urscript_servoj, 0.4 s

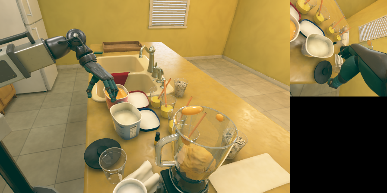R joints -62 104 68 -36 -88 29, 411 454 1130, 8 -37 -93, 93 37 -7, 86, tips 15 -3 122, 21 98 121, 4 98 123, -13 99 119, -28 97 101. Torso joints 701. Camera 818 62 1480, -40 74 -54, 87 49 3
servoj([-1.0841, 1.8065, 0.068, -0.6203, -1.5323, 0.5070])
rq_move(19)
set_thumb([0.015, -0.003, 0.122])
set_index([0.021, 0.098, 0.121])
set_middle([0.004, 0.098, 0.123])
set_ring([-0.013, 0.099, 0.119])
set_little([-0.028, 0.097, 0.101])
set_torso([0.701])

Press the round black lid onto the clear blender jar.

servoj([-0.9778, 1.7280, 0.027, -0.7157, -1.4322, 0.4857])
rq_move(1)
set_thumb([0.015, -0.007, 0.122])
set_index([0.021, 0.100, 0.120])
set_middle([0.004, 0.102, 0.123])
set_ring([-0.013, 0.101, 0.119])
set_little([-0.028, 0.100, 0.100])
